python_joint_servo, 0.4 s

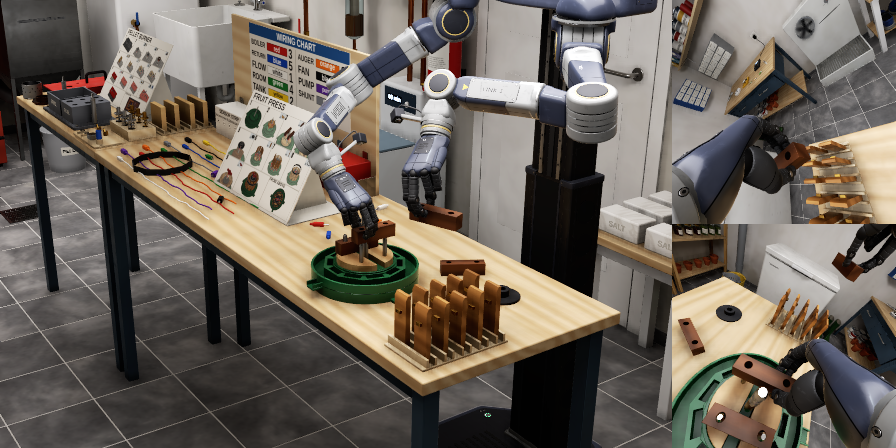R joints 31 56 -86 67 95 -69 -59, 453 -47 145, -22 0 -98, 1 100 0, 20, tips 15 30 124, 24 65 125, 6 65 125, -10 43 56, -22 42 51. L joints 45 78 -94 107 40 -95 78, 495 224 292, -8 19 -98, -93 -37 0, 20, tips 14 -29 124, 23 -64 125, 7 -64 125, -10 -43 56, -22 -42 51. Torso joints 786. Base. Camera 1618 1647 979, -50 -78 -37, -84 54 -1
right.servo_j([0.543, 0.971, -1.501, 1.162, 1.662, -1.200, -1.026])
right.gripper.move(0.020)
right.move_thumb(0.015, 0.030, 0.124)
right.move_index(0.024, 0.065, 0.125)
right.move_middle(0.006, 0.065, 0.125)
right.move_ring(-0.010, 0.043, 0.056)
right.move_little(-0.022, 0.042, 0.051)
left.servo_j([0.779, 1.368, -1.638, 1.859, 0.692, -1.667, 1.363])
left.gripper.move(0.020)
left.move_thumb(0.014, -0.029, 0.124)
left.move_index(0.023, -0.064, 0.125)
left.move_middle(0.007, -0.064, 0.125)
left.move_ring(-0.010, -0.043, 0.056)
left.move_little(-0.022, -0.042, 0.051)
torso.move(0.786)
base.move(0.000, 0.000, 0.000)

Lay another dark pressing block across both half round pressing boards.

right.servo_j([0.507, 0.938, -1.491, 1.080, 1.663, -1.192, -1.080])
right.gripper.move(0.006)
right.move_thumb(0.019, 0.054, 0.116)
right.move_index(0.022, 0.051, 0.121)
right.move_middle(0.005, 0.054, 0.120)
right.move_ring(-0.010, 0.043, 0.055)
right.move_little(-0.021, 0.041, 0.051)
left.servo_j([0.778, 1.368, -1.638, 1.860, 0.692, -1.668, 1.363])
left.gripper.move(0.005)
left.move_thumb(0.017, -0.053, 0.115)
left.move_index(0.022, -0.051, 0.120)
left.move_middle(0.005, -0.052, 0.120)
left.move_little(-0.021, -0.042, 0.051)
